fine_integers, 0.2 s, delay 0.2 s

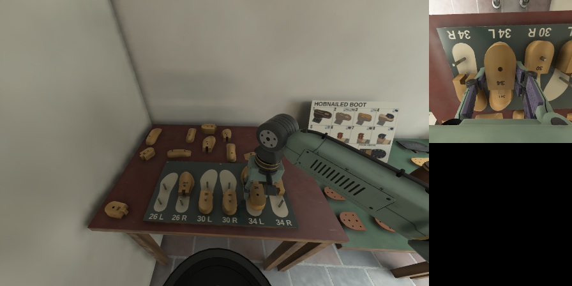R 508 -124 911, 0 0 -100, 4 100 0, 51. Base. Camera 240 3 1352, 76 3 -65, 4 -100 0
50786,-12415,91114,-563,-31400,-55,5105,0,0,0

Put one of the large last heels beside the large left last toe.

50686,-12377,90839,-496,-31400,-55,4154,-8,-7,0
